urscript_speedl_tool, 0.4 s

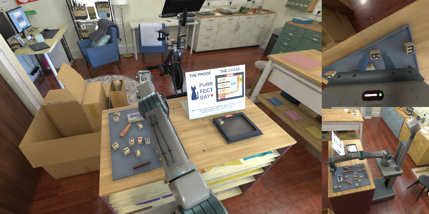R -96 678 776, 0 100 -1, 99 0 -10, 44. Base. Camera 720, 0 67 75, 100 0 0

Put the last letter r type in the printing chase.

speedl(in_tool([0.000, 0.000, 0.014, 0.00, 0.00, 0.00]), a=5)
rq_move(234)
set_base([0.000, 0.000, 0.000])
